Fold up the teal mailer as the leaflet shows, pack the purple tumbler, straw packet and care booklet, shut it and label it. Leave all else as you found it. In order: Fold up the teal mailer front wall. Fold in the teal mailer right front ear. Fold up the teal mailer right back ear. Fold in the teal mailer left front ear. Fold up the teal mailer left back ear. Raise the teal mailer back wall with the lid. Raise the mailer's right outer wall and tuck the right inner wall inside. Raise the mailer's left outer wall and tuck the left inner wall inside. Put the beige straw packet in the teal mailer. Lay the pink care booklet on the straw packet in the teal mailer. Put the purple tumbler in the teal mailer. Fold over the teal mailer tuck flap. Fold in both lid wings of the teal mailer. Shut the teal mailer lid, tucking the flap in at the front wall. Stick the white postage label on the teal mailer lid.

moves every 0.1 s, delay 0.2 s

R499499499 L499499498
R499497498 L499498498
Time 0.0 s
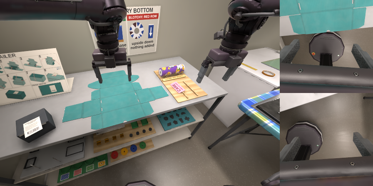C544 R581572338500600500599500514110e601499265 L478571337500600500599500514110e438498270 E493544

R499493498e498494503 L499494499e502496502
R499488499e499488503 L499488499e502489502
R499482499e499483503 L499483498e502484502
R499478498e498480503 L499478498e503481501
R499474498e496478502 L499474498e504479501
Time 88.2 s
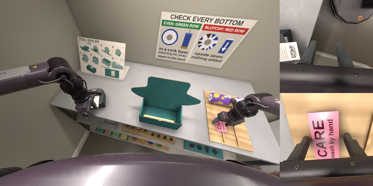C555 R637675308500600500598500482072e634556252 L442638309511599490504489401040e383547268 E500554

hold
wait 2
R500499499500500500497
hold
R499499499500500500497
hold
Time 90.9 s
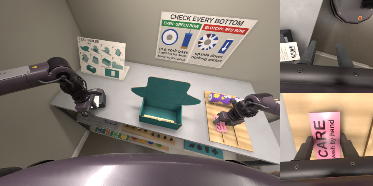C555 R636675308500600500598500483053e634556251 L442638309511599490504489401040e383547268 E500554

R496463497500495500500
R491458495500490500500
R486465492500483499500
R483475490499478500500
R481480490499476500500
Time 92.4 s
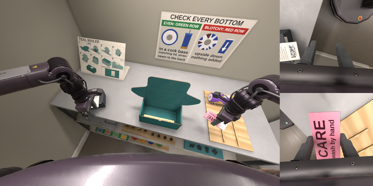C555 R607644302500600498568502573053e636552240 L442638309511599490504489401040e383547268 E500554

R452499511498478501500e486493548
R449500511498481502500
R447499512499485501500
R446499512500491501500
R447500511500496501500
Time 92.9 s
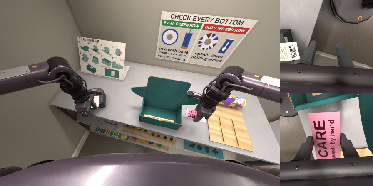C555 R581644308499600494531507595053e630549264 L442637309511599490504489401040e383547268 E500554

R447500511e466499543
R447499511e461491542
R447499512e456491539
R451499511
R470499506
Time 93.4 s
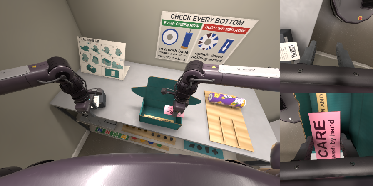C555 R551644315499600493522507597053e612548288 L442637309511599490504489401040e383547267 E500554

R491499501
hold
hold
hold
R500500499500499500500
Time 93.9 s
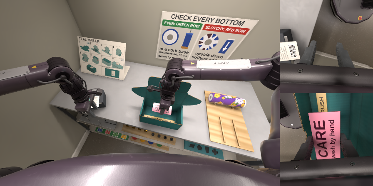C555 R537644318499600493523507597053e601547296 L442638308511599490504489401040e384547267 E500554

R500506499
R500517498
R501525498
R501527498
R501527498
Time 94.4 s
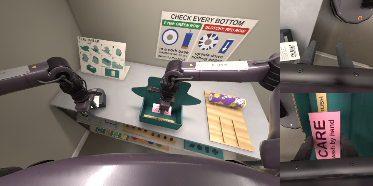C555 R537648318499600493522507597053e601549297 L442638309511599490504489401040e384547267 E500554

R501527499
R501526499e493512503
R500524499e493510503
R500521499e492512503
R501517499e494510502
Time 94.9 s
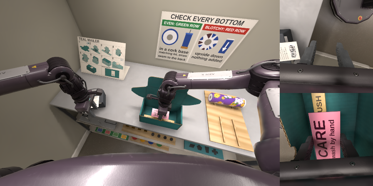C555 R537662317499600493522508597053e597557298 L442638309511599490504489401040e383547267 E500554

R501513499
R501510499
R501507499501501500508
hold
R500500499500500500500
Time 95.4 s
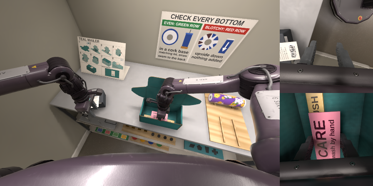C555 R537673317499600493522507597053e595562299 L442638309511599490504489401040e383547267 E500554

R500499499
hold
hold
hold
hold
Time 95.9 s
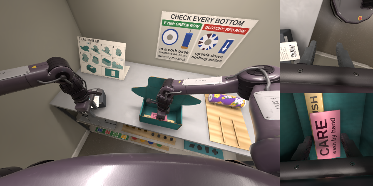C555 R537674317499600493522507597061e595562299 L442638309511599490504489401040e383547267 E500554

hold
hold
R502500499
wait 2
R501499499
hold
R501496499
R500480499501500500500
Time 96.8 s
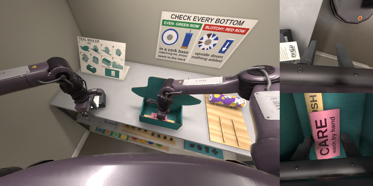C555 R537674317499600493522507597061e595562299 L442638309511599490504489401040e383547267 E500554

R500463499502500500500
R502456498
R504455497501500500534e510475496
R514457494502500499500
R526462490502500499500
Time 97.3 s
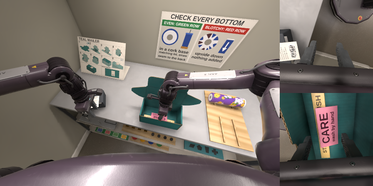C555 R538658317499600495522505597061e599556297 L442638309511599490504489401040e383547267 E500554

R542474483
R554486479501500500500
R559492477
R558493477501500500500e537500446
R558494479502500499500e533502441
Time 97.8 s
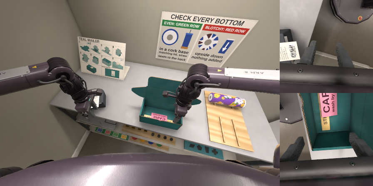C555 R555643311499600498522502597094e617547283 L442638309511599490504489401040e384547267 E500554

R558495481502500499500
R560498485503500499500
R562502489505500498500
R562503493506500498500
R561504495506501498500
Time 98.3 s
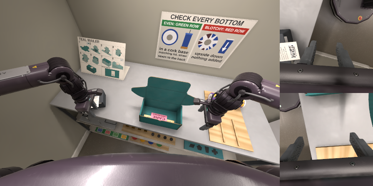C555 R591641301500600503522497597095e635550248 L442638309511599490504489401040e383547268 E500554

R561505498507501497500e496513458
R560505504507500497500e496512468
R554506519507500498500
R546508535507500498500
R538509547506500498500
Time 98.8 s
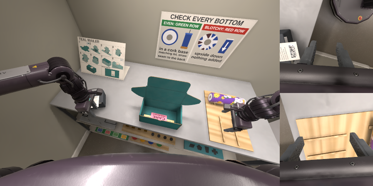C555 R622643301503599515523485596095e635557221 L442638309511599490504489401040e383547268 E500554

R533508553506500498500
R530507554506500498500
R529507554506500498500
R529507554507500498500
R526507550506500498500
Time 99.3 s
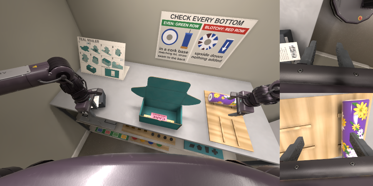C555 R644649325506597526522474594095e636553238 L442638309511599490504489401040e383547268 E500554

R514504531504500499500
R502500512
R497498501
hold
hold
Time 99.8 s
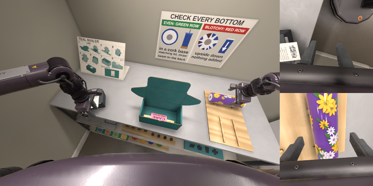C555 R655652345508594533522466591095e632552257 L441638308511599490504489401040e383547267 E500554

hold
R497500500
R496500500
hold
hold
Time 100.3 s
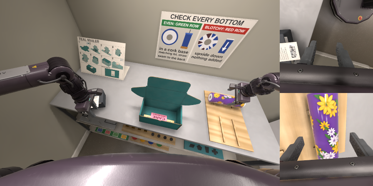C555 R654652346508594533522466591095e632552257 L442638309511599490504489401040e383547267 E500554

hold
hold
R508504498
R516509498
R516514500500501499500
R512517502
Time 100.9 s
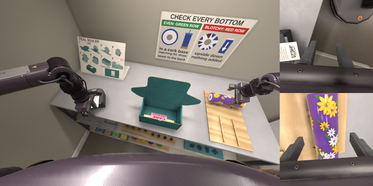C555 R655653346508594533522466591095e632553258 L442638309511599490504489401040e383547268 E500554

R507519503500500500500
R503519505
R500517506
R500514505
R501512504
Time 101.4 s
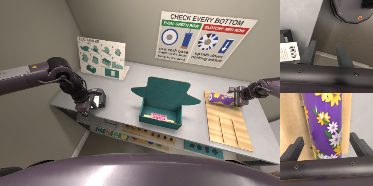C555 R662663348508594533522466591095e628558265 L441638309511599490504489401040e383547267 E500554

R500510503
R500505501
hold
hold
R498498499500500500494
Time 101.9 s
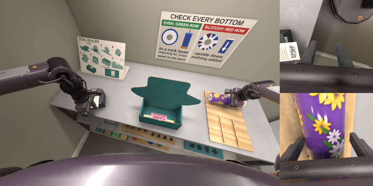C555 R662670350508594533522466591095e625563271 L442638309511599490504489401040e383547267 E500554

hold
hold
R499498498500500500494
hold
R500499499500500499494
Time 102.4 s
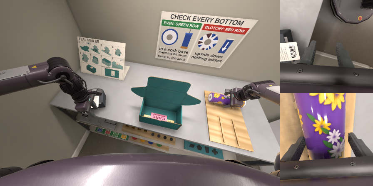C555 R662670350508594533522466591089e625563271 L442638309511599490504489401040e383547267 E500554

R499499499
R499499499500500500494
R499498499
R499498499501500500494
hold
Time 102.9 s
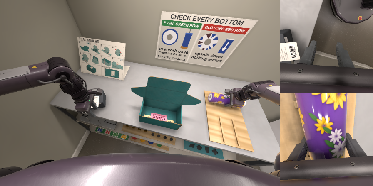C555 R662670350508594533522466591072e625563271 L442638309511599490504489401040e383547267 E500554

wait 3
R499498499500500500500
R499496499
R499485499
R498473497
R493464489499500500500
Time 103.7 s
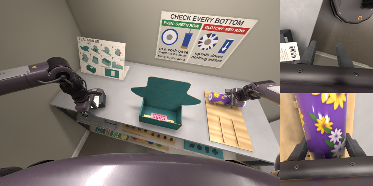C555 R662669350508594533522466591071e625562270 L441638309511599490504489401040e383547267 E500554

R487461478498500501500
R480469465497500501500
R474481455496500501500
R471487451496500502500
R470488450495500502500
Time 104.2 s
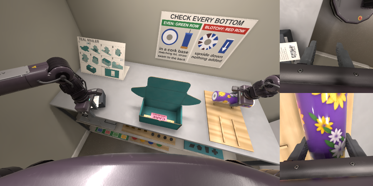C555 R656653339508595530523469592071e632553255 L441638309511599490504489401040e383547267 E500554

R470488450495499501500
R470488451495499501500e499507458
R468488452495500502500e497510461
R465489455495500502500
R458490467494500502500
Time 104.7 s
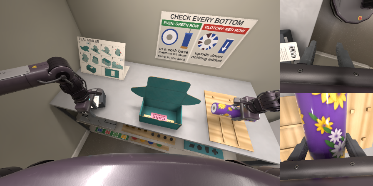C555 R640646312506597522522477595071e636554229 L441637309511599490504489401040e383547268 E500554

R450491480494500502500
R445493496494500501500
R444495506494500501500
R443495511494499502500
R444495511495499502500
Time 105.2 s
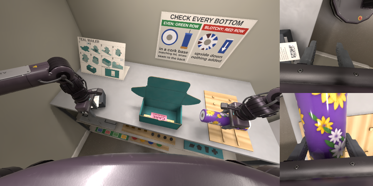C555 R615642302504599512523488597071e635555224 L442638309511599490504489401040e383547268 E500554

R445495510495500502500
R445495510496500502500e489487559 Le502500501
R444496511497500501500e482486561
R445496512497500501500e478489558
R444497512e474492554
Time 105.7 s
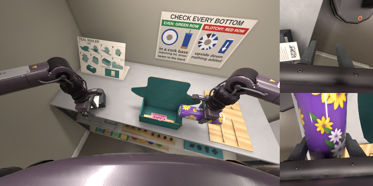C555 R588641307501600503523497597071e634550252 L442638309511599490504489401040e383547268 E500554

R445498512e469493551
R446498512
R445498511
R445499512
R450499511e456496535
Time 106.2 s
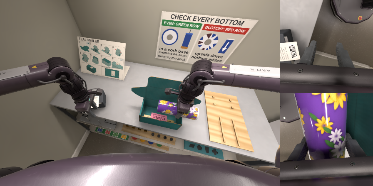C555 R555640314501600500523500597071e618545281 L442638309511599490504489401040e383547267 E500554

R469498506e472494520
Re490497506
hold
R503499498
hold
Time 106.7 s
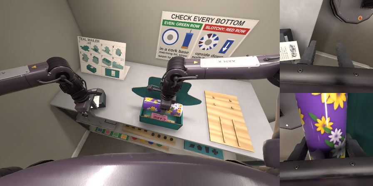C555 R538640318501600500523500597071e602544295 L442638308511599490504489401040e384547267 E500554

hold
R501499500
R503499499
R503498499
hold
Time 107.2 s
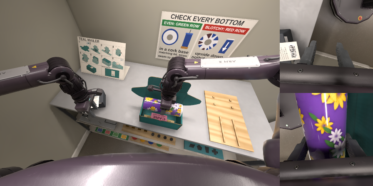C555 R538640318500600500523500597071e602544295 L442638309511599490504489401040e384547267 E500554

hold
hold
R503510504503499499500
R506522508506499499500
R506526507506500499500
